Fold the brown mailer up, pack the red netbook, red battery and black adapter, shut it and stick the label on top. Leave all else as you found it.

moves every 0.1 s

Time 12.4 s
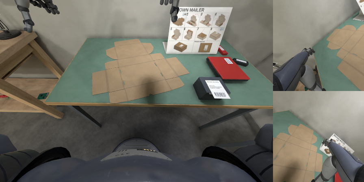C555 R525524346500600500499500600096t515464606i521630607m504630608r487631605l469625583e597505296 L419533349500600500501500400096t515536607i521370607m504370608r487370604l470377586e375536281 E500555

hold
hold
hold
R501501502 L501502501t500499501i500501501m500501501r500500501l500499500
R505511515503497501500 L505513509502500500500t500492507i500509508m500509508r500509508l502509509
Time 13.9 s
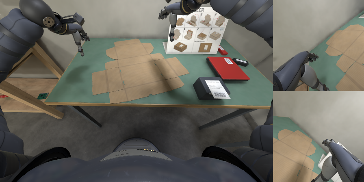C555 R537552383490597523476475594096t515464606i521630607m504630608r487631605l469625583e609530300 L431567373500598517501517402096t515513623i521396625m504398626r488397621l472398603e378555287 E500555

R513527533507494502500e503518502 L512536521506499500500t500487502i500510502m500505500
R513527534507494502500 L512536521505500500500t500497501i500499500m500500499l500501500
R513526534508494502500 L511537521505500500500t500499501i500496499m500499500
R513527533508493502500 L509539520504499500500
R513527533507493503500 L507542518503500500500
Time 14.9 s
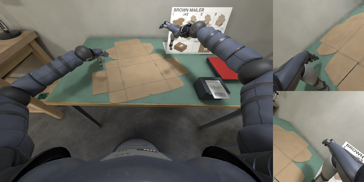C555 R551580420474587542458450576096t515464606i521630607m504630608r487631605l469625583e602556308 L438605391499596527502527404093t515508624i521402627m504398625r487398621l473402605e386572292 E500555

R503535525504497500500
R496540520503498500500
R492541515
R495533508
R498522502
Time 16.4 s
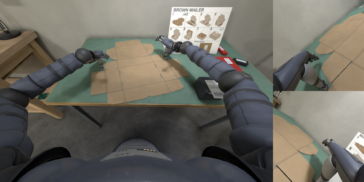C555 R548602423474585546457448574096t513464607i521630607m504630608r487631605l469625583e598567308 L440605387500596527500527404090t514505625i521402627m504398625r487398621l473402605e384572290 E500555

R488503474500503501500t503499499e523482489 L487503488501503500500
R489503475t504499499e518499488 L489503488501504500500t499505499
R491504473499502501500 L491503486501506500500
R495503470499502500500t504499500 L495503484502509500500t497505498
R500503468498502499500t504500500 L501502482503514499500
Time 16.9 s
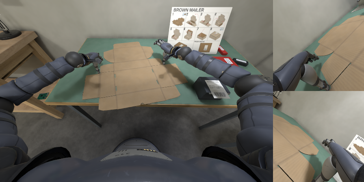C555 R542602407477586546461448576096t514464606i521630607m504630608r487631605l469625583e608567301 L435605380504596529490529405091t518506625i521402627m504398625r487398621l473402605e377570282 E500555

R503504467498501499500 L506502481503517498500t496505498
R505504466497501499500 L508502481504519498500t497506498
R505504466497501499500 L508502480504519498500
R505504466497500499500t501499500 L508502479504518498500t499507499
R504504466497500499500 L508502479504518497500
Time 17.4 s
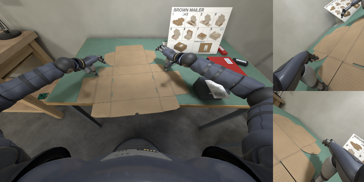C555 R545604389479588542461453579096t517465607i521630607m504630608r487631605l469625583e618570290 L440604370517593532462536415091t513506624i521402627m504398625r487398621l473402605e371566272 E500555

R505504466497500499500t500498499 L508502479504519497500t502507498
R505505466497500499500e516495480 L507502478504519497500t503507498
R505505465497501498500t499497498 L507502478504518497500t504508498
R505505465497501498500t499497498 L506503478504518497500t504508498
R505504465497500499500 L506503478504518497500t505507498e496500489
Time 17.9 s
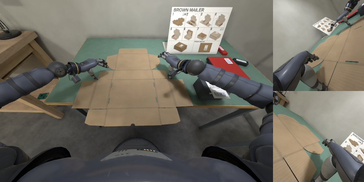C555 R547605371482591538460458582096t515464607i521630607m504630608r487631605l469625583e626568280 L444603359531590531438544435093t512508624i521402627m504398625r487398621l473401605e367562266 E500555

R504504467497500499500t500498498 L506503477504517497500t506507498
R501504472497498499500t500498498 L505503476503514497500t506506499
R498503480497497499500t499498498 L502501478502512496500t507505499
R496499492495497498500t499498498 L498497488502514494500
R494494499492498496500t500498497 L496492498503516492500t506504499
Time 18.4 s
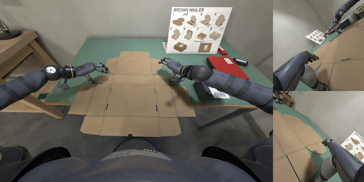C555 R548606359483593532457464583096t514463606i521630607m504630608r487631605l469625583e629566275 L446602349542587527426549454093t515508624i521402627m504398625r487398621l473401605e366564261 E500555

R490492499492498496500t500499499 L495488504504515491500t503501500
R485493492493499496500t501500500 L494488504503513492500t498498501
R477496480494501497500t501501501 L495490502502510494500t496497501
R470498471494503498500 L495493502502507495500
R466499467495504498500 L494495503502506495500
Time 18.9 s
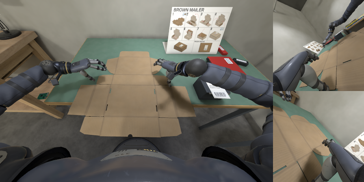C555 R538603351490598518455479587096t515463606i521630607m504630608r487631605l469625583e625565283 L443596350559579519426562475094t516509624i521402627m504398625r487398621l473401605e369570265 E500555

R466500467495504497500e482504524 L494495503501505494500
R467500467495503497500 L495495503501505495500
R467500467495503498500 L494496503501506495500e506510506
R467500466495504498500 L494496503501506495500e508514508
R467500466494504497500 L494496503501505495500e508513508
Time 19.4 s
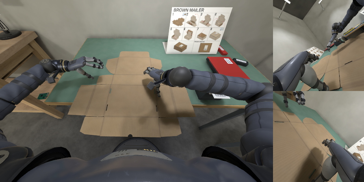C555 R522603335494599511460488591096t515464606i521630607m504630608r487631605l469625583e612569296 L441594352567572515430569483094t516509624i521402626m504398625r487398621l473401605e372575268 E500555

R467499467494503497500e460502533 L494496503501505495500e508511508
R467500467495503498500e456499532 L494496503501506495500e509509510
R467500466495503498500e451501529 L494495503501506495500e509509511
R472500470495503498500e453503523 L495496502501505496500e508508509
R484500482497502498500 L498499501
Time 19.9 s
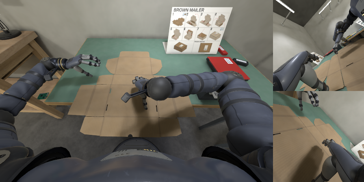C555 R503603315499600501467499594096t515464606i521630607m504630608r487631605l469625583e589570312 L438591353576565508435576493094t516509624i521402626m504398625r487398621l473401605e376580273 E500555

L500499500500501499500
L501499500
hold
hold
hold
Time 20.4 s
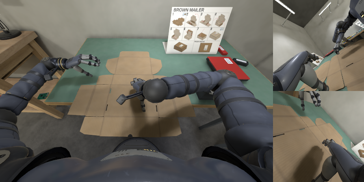C555 R502603314500600500467500594096t515464606i521630607m504630608r487631605l469625583e587570313 L438591353576564508436577493094t516509624i521402626m504398625r487398621l473401605e376580274 E500555

hold
R500500500 L500500500
Re501498498 Le501497499
hold
R500501500e502496497 Le501493500
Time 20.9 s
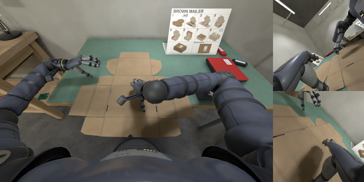C555 R502605314500600500467500594096t515464606i521630607m504630608r487631605l469625583e587571313 L437593353576564508436577493094t516509624i521402626m504398625r487398621l473401605e377581274 E500555

Re503495497 Le502492500
Re503493496 Le502491500
Re503494496 Le503491500
Re503493495 L501501500e503490500
Re503492495 L500501500e504489500
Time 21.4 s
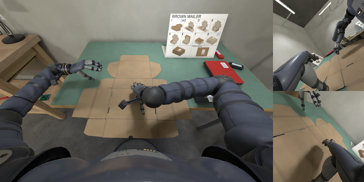C555 R502613314500600500467500594096t515464606i521630607m504630608r487631605l469625583e588576311 L438601353576564508436577493094t516509624i521402626m504398625r487398621l473401605e378584274 E500555

Re503491495 Le504488500
Re503490494 Le504487500
Re503490494 Le505487501
Re503489494 Le506487501
Re503489494 Le506487501
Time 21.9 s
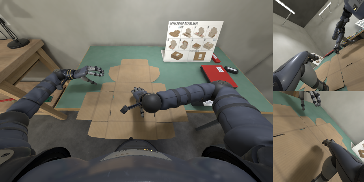C555 R502623314500600500467500594096t515464606i521630607m504630608r487631605l469625583e589581308 L437611353576564508436577493094t516509624i521402626m504398625r487398621l473401605e381588275 E500555

Re503489494 Le506487502
Re502489494 Le506487502
R500500500e502488494 Le507487502
Re502488494 Le507487503
Re502488494 Le507487503
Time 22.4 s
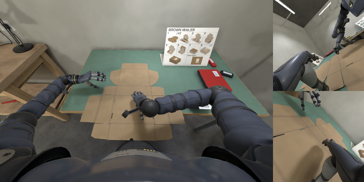C555 R502635314500600500467500594096t515464606i521630607m504630608r487631605l469625583e590587305 L437624353576564508436577493094t516509624i521402626m504398625r487398621l473401605e384593276 E500555

Re502489494 Le507487503
Re501488494 Le508487503
Re501487494 Le509486504
Re501487494 Le509485505
Re500487495 Le509486505
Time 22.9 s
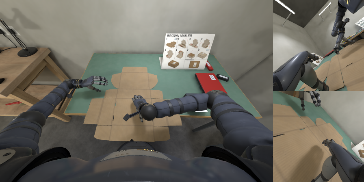C555 R502647314500600500467500594096t515464606i521630607m504630608r487631605l469625583e591591302 L438635353576564508436577493094t516509624i521402626m504398625r487398621l473401605e389597278 E500555

Re500489496 L500499500e509488505
R500499500e500491496 Le507490504
Re500493497 Le505492503
Re500494498 Le504494503
hold
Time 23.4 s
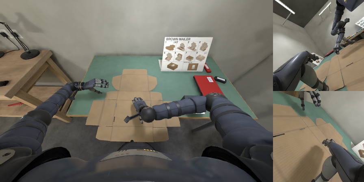C555 R502653314500600500467500594096t515464606i521630607m504630608r487631605l469625583e590593300 L438641353576564508436577493094t516509624i521402626m504398625r487398621l473401605e393598281 E500555

R500499500e500497499 L500499500e502497501
Le502497500
hold
hold
hold
R498509499 L498501500t499492501i500501499m500507500r500506500l500505503
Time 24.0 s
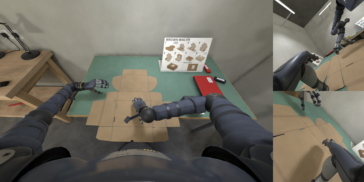C555 R502654314500600500467500594096t515464606i521630607m504630608r487631605l469625583e590593300 L438642353576564508436577493094t516509624i521402626m504398625r487398621l473401605e394598281 E500555

R495519498 L496502499i500506499m500510500
R494524497 L496502499m500505500r500506500e503503499
R495522498501500501500 L496502499t500496500m500504500r500505500e504505498
R497513498507500501500 L496503498t500497500e503504498
R499502498514500500500 L496502499t500497500e502501499
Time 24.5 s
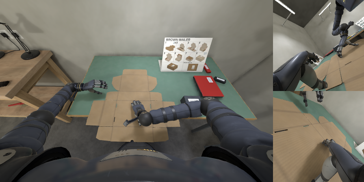C555 R500663313500600504467496594096t515463605i521630607m504630608r487631605l469625583e587599297 L435643353576564508436577493077t515499625i521408626m504407625r488407621l473406607e395600281 E500555

R500499497517500499500 L497500499t500488501i500505501m500504500e501502499
R500499497517500500500 L498500499t500498500i500501500m500501500e501502498
R500499497518500500500 L498500499t500502500i500499500e501501498
R500499497517500500500 L499501500t500506499m500498500
R500499498511500500500t500501501 L506507502500501500500m500499500
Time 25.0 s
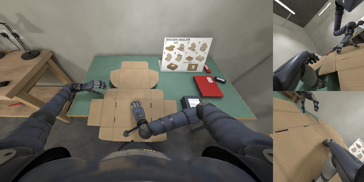C555 R500662313500594534467468589096t515463606i521630607m504630608r487631605l469625583e584605293 L434643352576564508436577493073t515497625i521408626m504409625r488407621l473406607e396600281 E500555

L514514504500502500500
Rt501501501 L521513504500503500500
L526508504
L527504503501502501500
Rt501501502 L525502501
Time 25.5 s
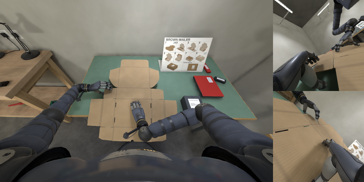C555 R499662312500593536467466588096t515463606i521630607m504630608r487631605l469625583e584605293 L444648354577564505436577495075t515498624i521408626m504408625r488407621l473406607e403603285 E500555

L516501501500501500500
hold
hold
hold
R501501502494500500500 Lt500496500i500502500m500504500r500505500l500508502
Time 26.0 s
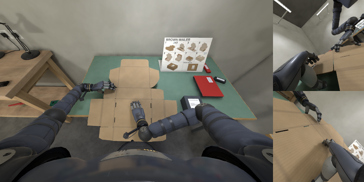C555 R499662312500593536467466588096t515464607i521630607m504630608r487631605l469625583e584605293 L449649354576564504436576497075t515498624i521408626m504408625r488407621l473406607e404604285 E500555

R501502503487500500500t500501500e505490507 Lt500495500i500503500m500505500r500506500l500510502
R501503504484500501500t500501500 Lt500495500m500505500r500506500l500509501
R500504504483500501500 Lt500495500i500503500m500505500r500505500l500505500
R500505503483500500500 Lt500501500i500503500m500505500r500505500l500505500
R501507502484500500500 Lt500501500i500503500m500505500r500505500l500505500
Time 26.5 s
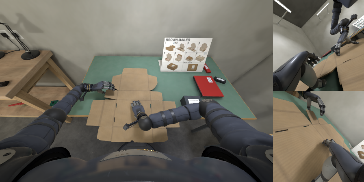C555 R499663313500600509467492594096t515463605i521630607m504630607r487631605l469625583e587600297 L449649354576564504436577497064t515493624i521412626m504416625r488416621l473419609e404604286 E500555

R501507501490500500500 L501500499500501504500i500503500m500505500r500505500l500505500
L501500499500503508500i500503500m500505500r500505500l500505500
Rm501499503 L501499499499504509500i500503500m500505500r500505500l500505500
Rm501498503 L501498499499503509500i500504500m500505500r500505500l500505500
Rt500502502m501497504 L503498498499503510500i500504500m500505500r500505500l500505500
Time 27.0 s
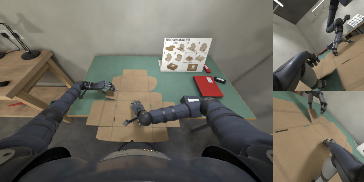C555 R499664313499600501467499594096t515463606i521630607m504632607r487631605l469625583e587599297 L450649353568573501427568499060t515495624i521417626m504424625r488424621l473427609e401602285 E500555

L504497498499503512500i500504500m500505500r500505500l500505500e485490497
L507493497499502513500i500505500m500505500r500505500l500505500
Rm501496503 L509491496498501514500i500505500m500505500r500505500l500505500
L510490496498501514500i500506500m500505500r500504500l500505500
Rm501496503 L510491497498502514500i500506500m500505500r500504500l500505500
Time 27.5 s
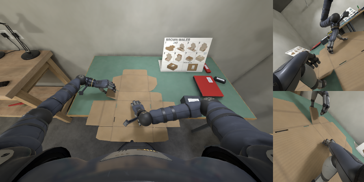C555 R499663313499600501467499594096t515463606i521630607m504632607r487631605l469625583e587599298 L453646351548588496412548501052t514495624i521425626m504432625r488432621l472435609e393597283 E500555

Rm501496504 L510493497497501513500i500506500m500505500r500504500l500505500
Rm501495504 L510495498497501513500i500507500m500505500r500504500l500505500
L510496497497501514500i500507500m500505500r500504500l500505500
Rt500503503 L510496497497501514500i500507500m500505500r500504500l500505500
L508497498497500513500i500507499m500505499r500504500l500505500
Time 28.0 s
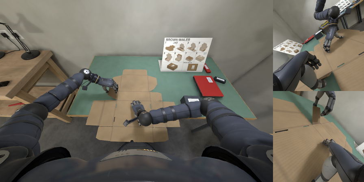C555 R499663313499600502467498594096t515463606i521630607m504632608r487631605l469625583e587599298 L457643349524597491403524501043t514495624i521435626m504440626r488438621l472443609e391591286 E500555

Rm501494504 L507498499497500512500i500507499m500505499r500504500l500504500
L507498499497501511500i500506500m500505500r500505500
L508499500497501510500r500505500
L509499500496500509500i500505500m500504500r500505500
L507500500496500508500i500506500m500504500r500505500
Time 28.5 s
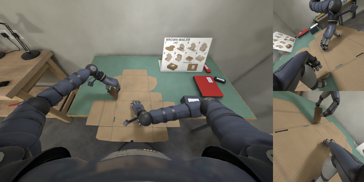C555 R499663313499600502467498594096t515463606i521630607m504632608r487631605l469625583e587599298 L460642348506599486400506501036t514495624i521443626m504446625r488444621l472447609e394588292 E500555

Rm501493504 L504500501498500505500t501495500m500501500r500505500l500501500
Lt501484499i500503498m500500499r500505500l500502500
L500500501500500501500t502473498i500507496m500503498r500503500
Rm501493504 Lt502466494i499511494m500506497
R501506500 Lt502473493i499510495m500506497
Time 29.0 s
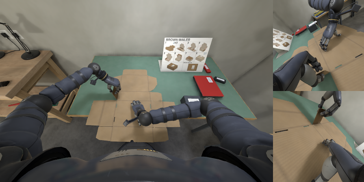C555 R499663313499600502467498594096t515463606i521630607m504631608r487631605l469625583e587599298 L461642347499599483400499501003t516471623i520455622m504451623r488451622l472449609e396587294 E500555

Rm501492504 Lt502478492i499509496m501510497r500502500l501502500
Lt502481493i499515494m501509498
Rt500504503 Li500516494
L500501501t502478492l500501500
Rm501492505 L500502501t502475491
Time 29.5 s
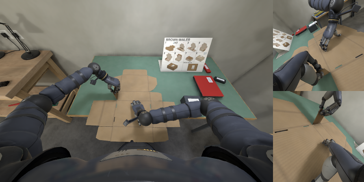C555 R499663313499600501467498594096t515463606i521630607m504631607r487631605l469625583e587599298 L461642348499599483400500501000t516469623i520457623m507456624r488453622l473451609e395587294 E500555

hold
hold
hold
Rt499504503 L500502494508500500500t502478492i499511494e487498489
L500502486516500500500t502480493i499510495m498505497e475496478
Rm500492505 L499503481519500501500t502481494i499509495
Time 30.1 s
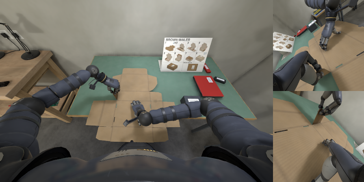C555 R499663313499600502467498594096t515463606i521630607m504631608r487631605l469625583e587599297 L461642346499600495400499501000t516469623i520457623m506456624r488453622l472451609e390586289 E500555

Rm500492505 L499504479519500501500t502483495i499509496m498504498
L500506479518500501500t503483495i499508496m500503498
L501508478518500501500i499507497m500502499
L501511476518499501500i498506497
L501514475518499501500
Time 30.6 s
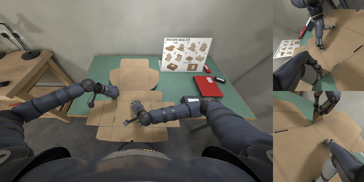C555 R499664313499600502467498594096t515463606i521630607m504631608r487631605l469625583e587599298 L461642337496594533400497498000t514470623i519458623m504456624r488453622l472451609e379584275 E500555

L503516477513498501500
Rm501491505 L504519479507496501500
Rt500504503 L504521482502494501500t506484495i501507497
L504523485498493500500
L504524489494492498500
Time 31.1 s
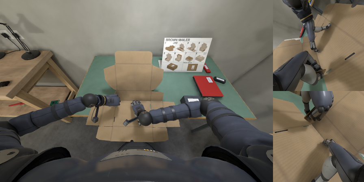C555 R499663314499600502467498594096t515464606i521630607m504631608r487631605l469625583e587599298 L463649327492591541401496489000t515470623i519458622m504456624r488453622l472451609e377589266 E500555

Rt500503503m500490505 L503523493491492497500
L503523496490492495500
L503522497491492494500i500505498r500502499
L501516499494494496500
hold
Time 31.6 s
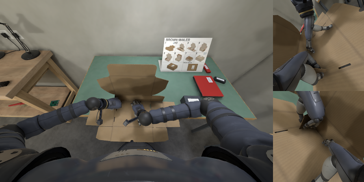C555 R499663314499600502467498594096t515463606i521630607m504631608r487631605l469625583e587599298 L465657324494596528403501477000t516470623i518458622m504455624r487453621l473451609e379593264 E500555

Lt503484495i501506497
Rm501490504 L499504501499500500500
hold
Rt500506505i500495504m500490506r500495504l501496505 Lt503485496i501504498
Rt500512510i500487510m500486511r500488510l503490511 L499505502496500499500t503488497i501503499r500501500
R502504499i500488510m500487511r500488510l502489511 L499507503493500499500t502490497i501502499m500502499
R507495499498499500500t500512509i500487509m500486510r500488509l501489510e507492503 L499508503492499499500t502491498i500501500
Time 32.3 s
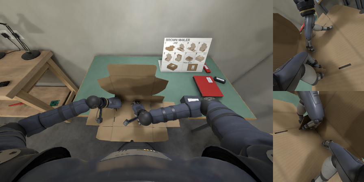C555 R499662314499600502466498594096t515467611i521622615m504628614r487620614l472615595e587599298 L465658324495597523403501477000t516471623i521458622m504455624r487453622l473451609e380593266 E500555

R515484498498496499500t500511508i500484510m500482510r500486508l500489509 L498509503491499499500t502492498m501501500r501501500
R529476498499492500500t500509505i500486508m500484509r500488506l500493506 L498509503491500499500
R540471497500489501500t500505503i500493504m500489506r500494503 L499508502492500498500t502493499
R546472496500487501500t500505503i500496502m500495503r500497502l500497502e555459483 L499510502492500498500m500502499
R546473497501486500500t500505503m500497501r500499501e553455478 L499511502492500498500r500501499
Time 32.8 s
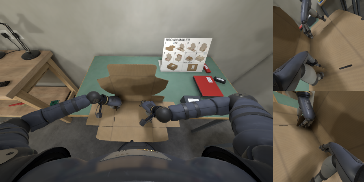C555 R518649312498600502450498587096t515481620i521607624m504607625r488607621l472604602e607584295 L465659325498600509403500477000t516471623i521457623m504455625r488453622l473451609e381592270 E500555

R545474499501486500500t500508504e551454470 Lt500493498r500502499
R545475499500487501500t500502500i500497501m500498501e547455461
R544475498500487501500t500499500i500499500m500499500e542456455
R544475499501486501500t500502501i500501500m500501500 Lt500493499
R543479506501487501500t500507502i500499500m500499500
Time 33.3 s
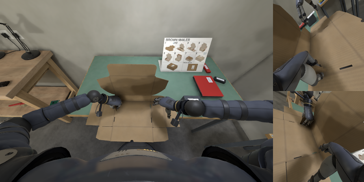C555 R542635310496600504430495571096t515485622i521605624m504606625r488607622l472604603e631561273 L465659325498600506403500477000t515472623i521457623m504455624r487453622l473451609e381592271 E500555

R541485514500488501500t500504502i500501500m500501500
R538493521500490501500m500499500
R535498526501491501500m500501500
R533502529501492501500
R532503531500492501500
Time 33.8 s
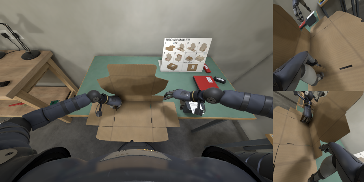C555 R560632321493600505420492559096t515488623i521606624m504607625r488607622l472604603e637551259 L465659325498600506403500477000t515472623i521457623m504455624r487453622l473451609e381592271 E500555

R528504533500493501500e499504505 L498511500e501503498
R514509540500494500500 Le501501500
R500513542500495500500m500499500
R495509529
R497504510500499500500
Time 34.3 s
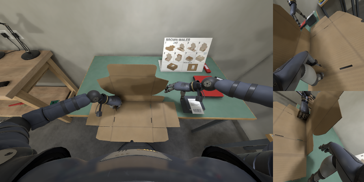C555 R566636338492600504415491551096t515488623i521606624m504606625r488607622l472604603e633554269 L465659324498600506403500477000t516471623i521457623m504455624r487453622l473451609e381592271 E500555

R499500501
hold
R498503501 Lt501489498i499503499m500502499
R492513501 L499511500501500500500t502480494i499508496m500505497r501503498l500501499
R485522500 L499511499503500500500t503473490i498512494m501507496r501504498
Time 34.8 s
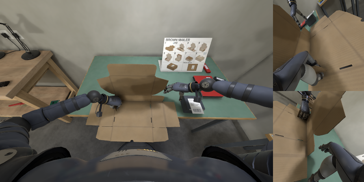C555 R565638338492600504415491551096t515488623i521606624m504606625r488607622l472604603e633555271 L465659325498600507403499477000t516471623i520458622m504455624r487453622l473451609e381592271 E500555

R483526499 L499511499504500500500
R483524495 L499512500504500500500t503473490
R485515477
R487505461e508500483 L499511500
R485501457500501500500e510506476
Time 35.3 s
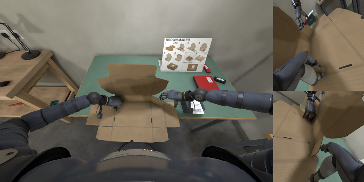C555 R556647326492600505415491552096t515488623i520606624m504606625r488607622l472604603e632557273 L465659324496599512403499478000t516470623i520459622m503455624r487453622l472451609e381592270 E500555

R481501461500502499500e507512479
R474501468500503499500e503519485
R466501475500506500500i501500500
R462501483500509501500i502500500
R462502493502513502500
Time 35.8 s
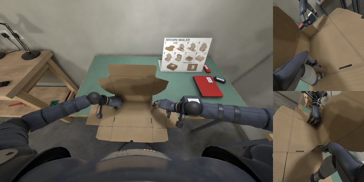C555 R540647311493600506421491561096t515488623i521603625m504606625r488607622l472604603e632568267 L465659324496599512403499478000t516470623i520459622m503455624r487453622l472451609e381592270 E500555

R463503500503517503500
R463503503503518504500i501503499
R466503507504518504500i500503499m500501500
R472504512505518503500
R476504516506518503500
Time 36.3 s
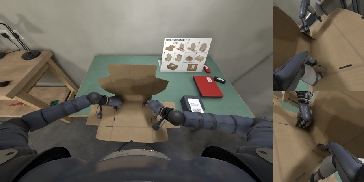C555 R523648314490598516446481582096t515488623i522605624m504605626r488607622l472604603e621590271 L465659324496599512403499478000t516470623i520459622m503455624r487453622l472451609e381592270 E500555

R478504519506517502500i499501500
R478504519505517502500
R478504519505518503500m501502500
R487503510
R507500491499497499500m500501500
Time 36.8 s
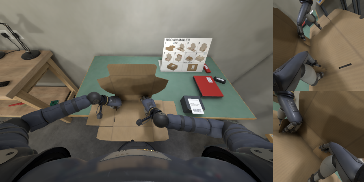C555 R514650321491596526469472591096t515488623i521606624m505606626r487606622l472604603e606607272 L465659324497599512403500478000t516470622i520458622m503455624r487453622l472451609e381592270 E500555

R525498477496486498500e537470489
R534496472496483499500e546458483
R536495474500486501500m500500499e544457473
R535494478506490504500e538461463
R529494482511495507500e529469460
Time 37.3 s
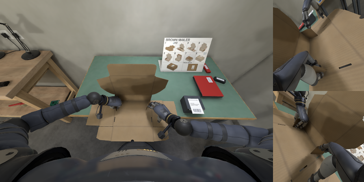C555 R530647308485596525450471582096t515488623i521606624m504606625r487606622l472604603e626588260 L465659324497599512403499478000t515470622i520458622m503455624r487453622l472451609e381592270 E500555

R519495486514499509500e517482465
R511496488516501510500
R508496490516502510500
R506496492513501508500
R503498497507500504500
